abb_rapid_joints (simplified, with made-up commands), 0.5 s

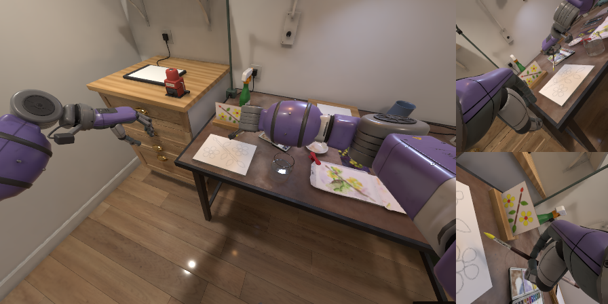R joints 98 42 -84 87 16 -72 55, 666 -282 110, 18 -50 -85, 98 -2 22, 0, tips 18 37 106, 19 54 108, 6 45 63, -10 43 56. L joints 83 38 -39 80 89 -66 -39, 619 131 190, 13 -25 -96, -45 85 -28, 32, tips 15 -23 124, 21 -70 126, 4 -70 125, -13 -71 122. Torso joints 392. Base. Camera 176 -23 522, 66 -19 -72, -28 -96 0
T_ROB_R: MoveAbsJ [97.8,41.6,-84.3,86.7,16.2,-72.4,54.6], v10, fine, tool0;
T_ROB_R: g_MoveTo 0.0;
T_ROB_R: Set_thumb [17.9,37.4,106.2];
T_ROB_R: Set_index [19.0,54.1,107.8];
T_ROB_R: Set_middle [6.4,44.6,63.0];
T_ROB_R: Set_ring [-10.0,42.7,55.8];
T_ROB_L: MoveAbsJ [83.5,37.5,-39.2,80.2,88.9,-65.7,-39.3], v10, fine, tool0;
T_ROB_L: g_MoveTo 31.8;
T_ROB_L: Set_thumb [14.9,-23.4,124.4];
T_ROB_L: Set_index [21.3,-70.3,125.7];
T_ROB_L: Set_middle [4.0,-70.1,125.2];
T_ROB_L: Set_ring [-12.6,-70.8,121.6];
Set_torso [392.0];
Set_base [0.0,0.0,0.0];

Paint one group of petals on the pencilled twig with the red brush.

T_ROB_R: MoveAbsJ [96.6,30.4,-84.6,81.0,16.0,-73.1,55.4], v200, fine, tool0;
T_ROB_R: Set_thumb [18.4,48.4,100.9];
T_ROB_R: Set_index [21.8,41.0,97.8];
T_ROB_R: Set_ring [-10.0,42.8,55.7];
T_ROB_L: MoveAbsJ [83.4,37.5,-39.2,80.2,88.9,-65.6,-39.4], v10, fine, tool0;
T_ROB_L: Set_thumb [15.0,-23.7,124.4];
T_ROB_L: Set_middle [4.0,-70.2,125.2];
T_ROB_L: Set_ring [-12.7,-70.7,121.5];
